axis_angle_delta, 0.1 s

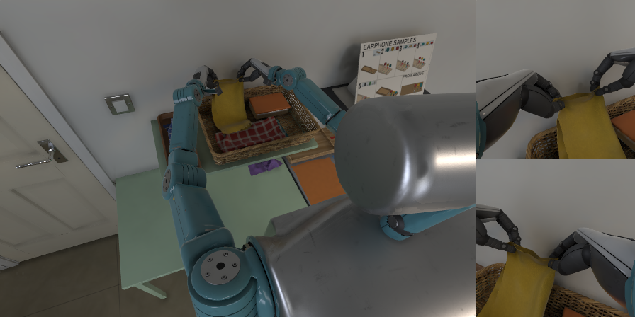R 721 -44 522, 35 58 -74, 90 0 43, 0, tips 15 44 123, 20 56 125, 4 53 124. L 721 60 522, 34 -61 -71, -90 0 -43, 0, tips 19 -43 122, 21 -56 124, 5 -47 124. Base. Camera -12 260 1095, 53 -24 -81, -33 -94 6

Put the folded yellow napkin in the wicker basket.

right position: 0.4 0.0 -1.5; rotation: -0.11 -0.99 0.00 2.1; thumb: 0.2 1.3 -0.5; index: 0.0 -1.2 -0.5; middle: 0.0 -0.4 -0.2
left position: 0.3 0.0 -1.5; rotation: -0.03 -1.00 0.00 1.6; thumb: 0.0 -1.8 -0.9; index: -0.1 1.2 -0.5; middle: 0.0 0.6 -0.4
base: 0.0 0.0 0.0
